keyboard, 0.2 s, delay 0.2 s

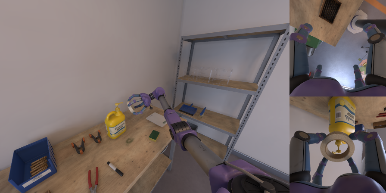R -113 420 754, -89 43 -14, -19 -64 -75, 104, tips 0 -62 179, 61 0 179, -1 61 179, -62 0 179. L -471 268 -16, 0 100 0, 86 0 52, 195, tips 0 110 179, 110 0 179, 0 -110 179, -110 0 179. Camera 666, 0 39 92, 100 0 0

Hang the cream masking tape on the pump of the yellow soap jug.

R> x15
